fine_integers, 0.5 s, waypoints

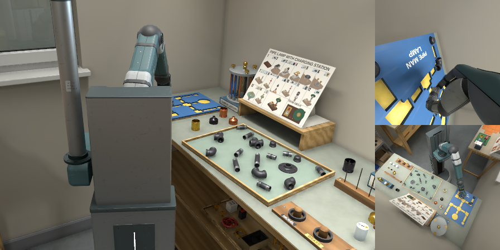R 731 -160 69, 21 -51 -83, 91 42 -2, 14, tips 16 26 124, 16 64 125, 6 45 63. Base. Camera -1052 -62 743, 91 -10 -41, -10 -99 3
73131,-16031,6947,14116,22142,-4481,1384,1621,2560,12411,1602,6423,12534,627,4465,6314,0,0,0

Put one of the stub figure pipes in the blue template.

73236,-16112,3348,14213,22052,-4423,0,1744,3850,12113,1748,5190,12206,627,4472,6313,0,0,0
